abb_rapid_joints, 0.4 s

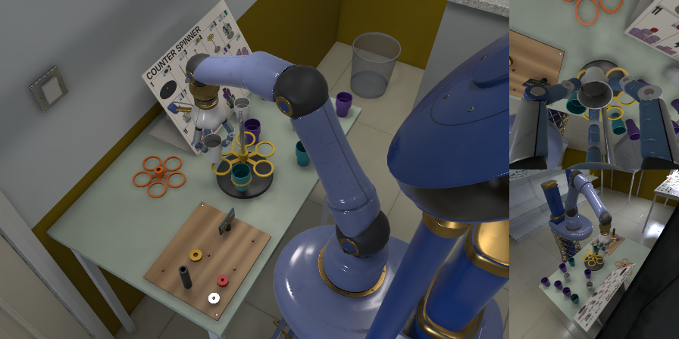R joints 8 26 -7 94 3 60 81, 526 -112 176, 1 -1 -100, -13 -99 1, 47, tips 0 -30 146, 28 16 146, -28 16 146. Torso joints 529. Base. Camera -27 550 1156, 33 -51 -79, -86 -51 -2
MoveAbsJ [8.0,25.8,-7.1,94.3,3.3,59.7,81.2], vmax, fine, tool0;
g_MoveTo 46.6;
Set_thumb [0.0,-29.8,146.3];
Set_index [27.6,16.1,146.4];
Set_middle [-27.9,16.1,146.5];
Set_torso [529.3];
Set_base [0.0,0.0,0.0];

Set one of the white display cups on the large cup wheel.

MoveAbsJ [9.4,22.1,-5.0,101.0,1.9,56.7,70.3], vmax, fine, tool0;
g_MoveTo 31.9;
Set_thumb [0.0,-22.0,143.8];
Set_index [17.4,9.7,142.8];
Set_middle [-17.2,9.9,142.9];
Set_base [0.1,0.1,0.0];
